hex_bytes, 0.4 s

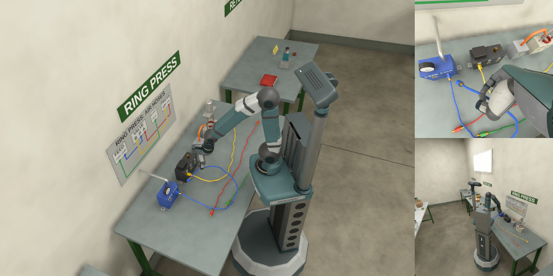R -124 1276 1070, -14 81 -57, -25 53 81, 0, tips 18 36 106, 19 50 109, 6 45 62. Base. Camera 1473, -5 70 72, 100 7 0

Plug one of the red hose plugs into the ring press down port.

81376174B7FD83183BFFF800800800800800800800800800800800800
